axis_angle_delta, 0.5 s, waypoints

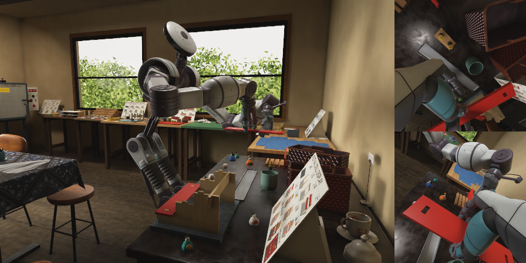R 589 -138 302, 3 0 -100, 17 99 1, 62, tips 22 17 153, 30 99 155, 5 100 154. L 659 -53 299, -18 -98 -12, -3 -12 99, 23, tips 21 -36 154, 30 -80 155, 5 -79 155. Base. Camera 801 -1536 496, -34 93 -15, 94 34 1

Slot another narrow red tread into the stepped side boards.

right position: -7.7 -9.4 1.9; rotation: 0.00 0.01 -1.00 18.8; gripper: 4.7; thumb: 0.1 1.6 -0.2; index: 0.0 -1.2 -0.1; middle: 0.0 -0.6 -0.1
left position: 3.7 9.3 1.3; rotation: 0.57 -0.71 -0.41 34.7; gripper: 1.8; thumb: 0.1 -0.3 0.0; index: 0.0 0.2 -0.1; middle: 0.0 0.3 -0.1
base: 0.0 0.0 0.0
